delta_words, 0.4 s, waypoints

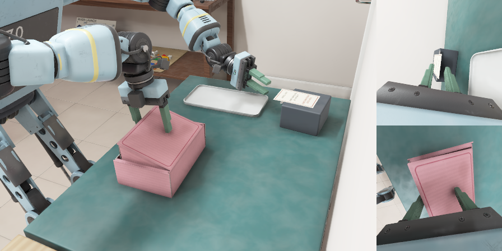R -113 483 764, 14 99 -3, 90 -14 -41, 74. L 207 495 980, 61 21 -77, -10 98 18, 26. Base. Camera 583, -3 54 84, 100 5 0

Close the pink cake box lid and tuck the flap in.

R left 4 down 1 away 5 tipaway 3 tipleft 9 open 36 L right 0 tipleft 1 B500500500
